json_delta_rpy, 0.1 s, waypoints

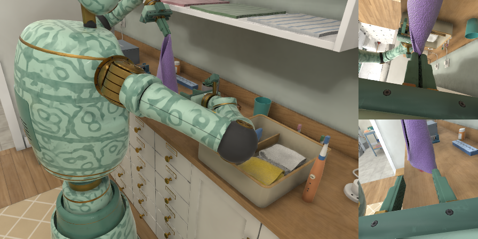R 401 -104 170, 7 99 -14, 100 -7 1, 46. L 426 90 354, 0 -75 -66, 100 0 0, 2. Base. Camera -200 -855 600, 52 70 -49, 81 -58 3

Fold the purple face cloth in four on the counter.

{"right": {"position": {"x": 0.5, "y": -0.3, "z": 0.1}}, "left": {"position": {"x": -0.1, "y": 0.0, "z": 0.1}, "rotation": {"roll": -0.3, "pitch": -0.1, "yaw": 0.2}, "grip": 0.03}, "base": {"forward": 0.0, "left": 0.3, "turn_left": 0.0}}
